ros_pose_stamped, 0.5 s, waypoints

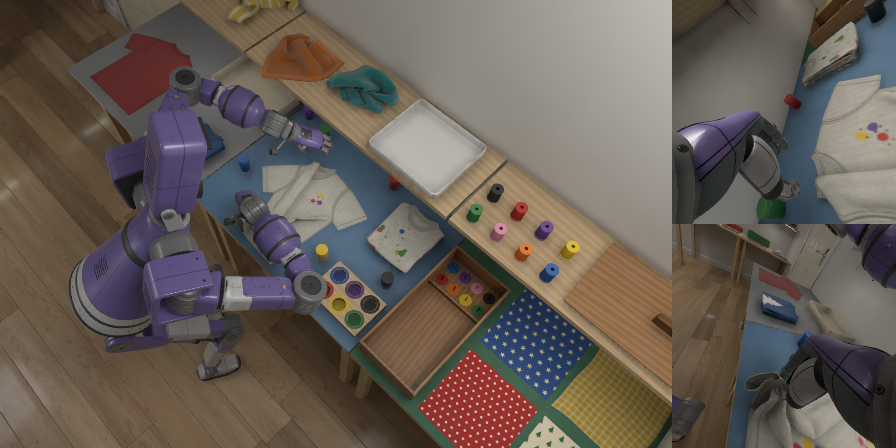R 295 115 813, -10 2 -99, 9 100 2, 0, tips 16 43 122, 20 59 125, 4 58 125, -12 52 122. L 596 237 847, 22 20 -96, -87 48 -10, 50, tips 15 -14 124, 21 -79 125, 4 -79 125, -13 -79 122. Base. Camera 230 -779 2353, 19 43 -88, 92 -39 1
right_pose: {position: {x: 0.2954, y: 0.1152, z: 0.8126}, orientation: {x: -0.044, y: -0.998, z: -0.010, w: 0.050}}
right_gripper: {position: 0.0000}
right_thumb: {thumb_x: 0.0160, thumb_y: 0.0435, thumb_z: 0.1219}
right_index: {index_x: 0.0196, index_y: 0.0588, index_z: 0.1254}
right_middle: {middle_x: 0.0040, middle_y: 0.0579, middle_z: 0.1253}
right_ring: {ring_x: -0.0124, ring_y: 0.0524, ring_z: 0.1220}
left_pose: {position: {x: 0.5961, y: 0.2366, z: 0.8471}, orientation: {x: -0.509, y: 0.848, z: 0.030, w: 0.145}}
left_gripper: {position: 0.0498}
left_thumb: {thumb_x: 0.0150, thumb_y: -0.0144, thumb_z: 0.1242}
left_index: {index_x: 0.0213, index_y: -0.0792, index_z: 0.1254}
left_middle: {middle_x: 0.0042, middle_y: -0.0792, middle_z: 0.1251}
left_ring: {ring_x: -0.0126, ring_y: -0.0791, ring_z: 0.1217}
base: {forward: 0.0000, left: 0.0000, turn_left: 0.000}

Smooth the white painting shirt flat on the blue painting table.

right_pose: {position: {x: 0.2776, y: 0.1550, z: 0.7567}, orientation: {x: -0.006, y: -1.000, z: -0.010, w: 0.007}}
right_thumb: {thumb_x: 0.0186, thumb_y: 0.0673, thumb_z: 0.1098}
right_index: {index_x: 0.0197, index_y: 0.0394, index_z: 0.1173}
right_middle: {middle_x: 0.0047, middle_y: 0.0485, middle_z: 0.1210}
right_ring: {ring_x: -0.0124, ring_y: 0.0529, ring_z: 0.1211}
left_pose: {position: {x: 0.5583, y: 0.2700, z: 0.8183}, orientation: {x: -0.577, y: 0.816, z: 0.021, w: 0.045}}
left_gripper: {position: 0.0504}
left_thumb: {thumb_x: 0.0151, thumb_y: -0.0148, thumb_z: 0.1241}
left_index: {index_x: 0.0213, index_y: -0.0796, index_z: 0.1254}
left_middle: {middle_x: 0.0042, middle_y: -0.0795, middle_z: 0.1251}
left_ring: {ring_x: -0.0127, ring_y: -0.0797, ring_z: 0.1217}
